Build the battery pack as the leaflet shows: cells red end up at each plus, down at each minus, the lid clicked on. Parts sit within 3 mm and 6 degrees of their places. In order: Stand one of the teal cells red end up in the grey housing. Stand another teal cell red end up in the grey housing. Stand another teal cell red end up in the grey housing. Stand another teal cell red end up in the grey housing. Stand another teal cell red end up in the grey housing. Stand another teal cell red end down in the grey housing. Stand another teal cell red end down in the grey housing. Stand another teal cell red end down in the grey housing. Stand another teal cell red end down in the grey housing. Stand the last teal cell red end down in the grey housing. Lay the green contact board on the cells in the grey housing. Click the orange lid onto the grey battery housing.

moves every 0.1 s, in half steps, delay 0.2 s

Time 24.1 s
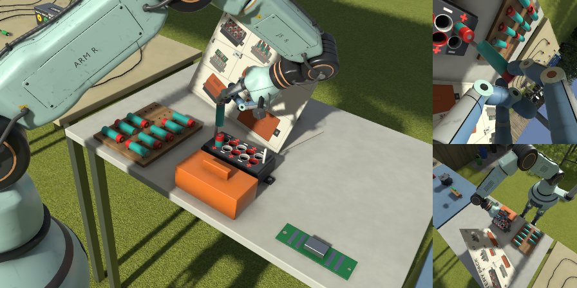C537 R524626456432561540449421535023t500528601i514504645m486503644e498544404

hold
hold
hold
R501514497501498497500
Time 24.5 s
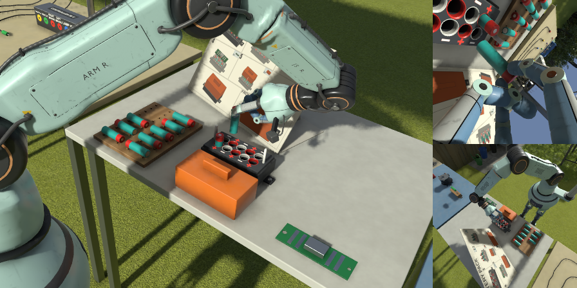C537 R528631455432557546451418529023t500528601i514504645m486503644e501547403

R501530497505496494500
R502534499
R500532500
R500526500
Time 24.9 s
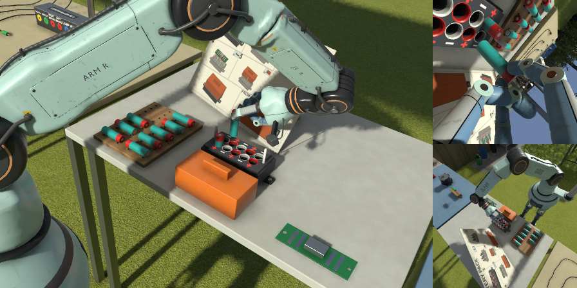C537 R528635455433558546448419527023t500528601i514504645m486503644e502550403

R500520500
R500518500
R500518500
R500522500
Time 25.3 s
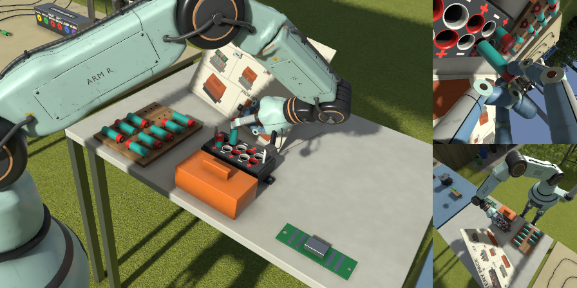C537 R528640455433558546448419527023t500528601i514504645m486503644e503552404

R500528500
R500532500
R500530500
R500522500
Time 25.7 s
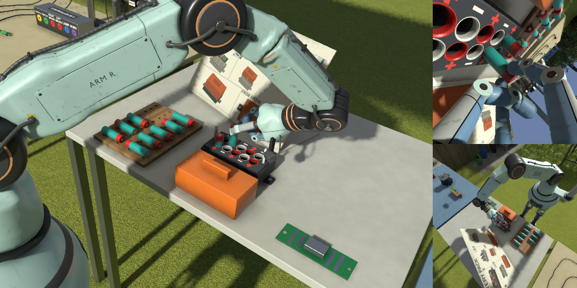C537 R528645455433558546448419527022t500528602i514504645m486503644e504555404

R500514500
hold
hold
hold
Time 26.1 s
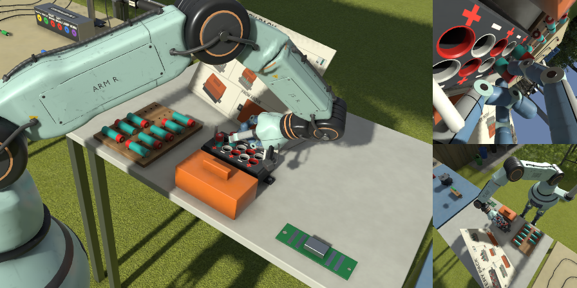C537 R528650455433558546448419527023t500528601i514504645m486503644e506559405

Ri507504499m493504499
Rt500500501
Ri507504499m493504499
Ri509505500m491505500
Rt500500498i503503502m497504502
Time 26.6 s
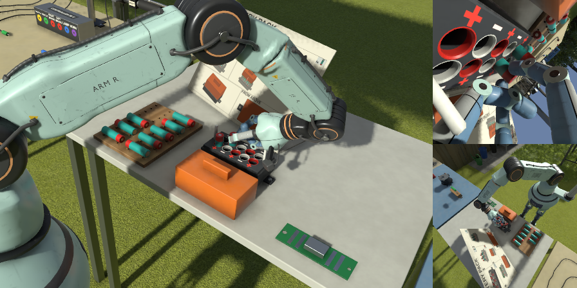C537 R528650455433558546448419527029t500528602i518507643m481506643e506558405

Ri500502503m500503503
Ri497501503m503502503
Rm503501502
hold
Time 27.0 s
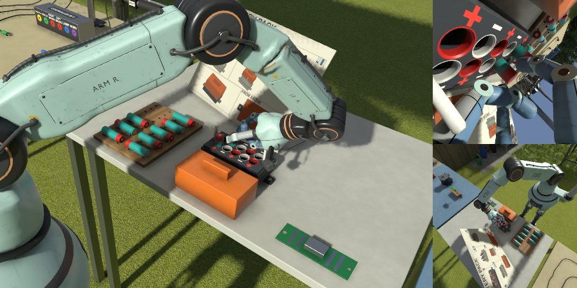C537 R528650455433558546448419527036t500528600i523511645m477510645e506558405

Rt500500501
hold
Rt500500502
R498496501
R490474503498498501500
R478454509489496499500
